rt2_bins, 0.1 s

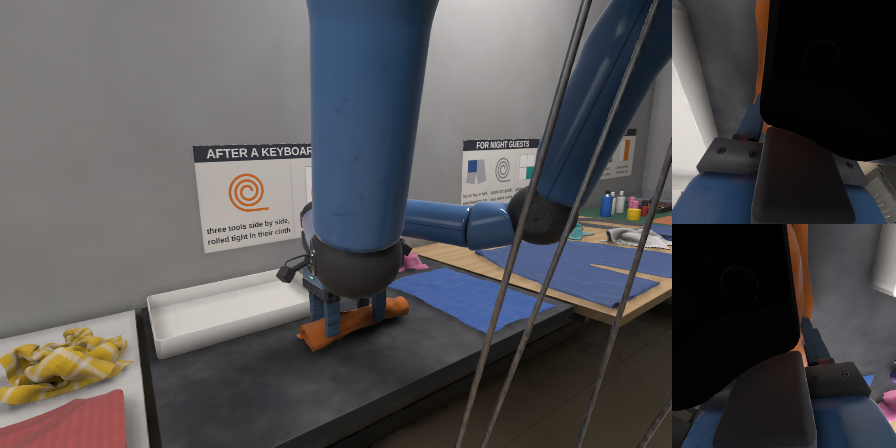R 477 -56 39, 0 0 -100, 100 0 0, 49. L 476 61 40, -1 0 -100, -100 0 1, 50. Base. Camera -127 381 388, 84 -50 -20, -51 -86 -4

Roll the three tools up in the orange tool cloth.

0 123 128 131 128 133 128 131 123 128 131 128 133 128 119 128 128 128
